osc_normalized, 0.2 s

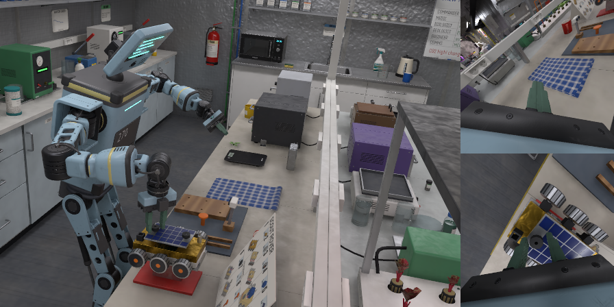R 423 -534 186, -2 -1 -100, 67 74 -2, 37. L 447 386 212, 73 -61 -31, -63 -43 -64, 0. Base. Camera 843 -1728 953, -16 92 -37, 98 20 9

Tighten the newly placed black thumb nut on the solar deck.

[0.000, 0.000, 0.000, 0.014, 0.004, 0.672, 0.33, 0.000, 0.000, 0.000, 0.000, 0.000, 0.000, 1.00, 0.000, 0.000, 0.000]
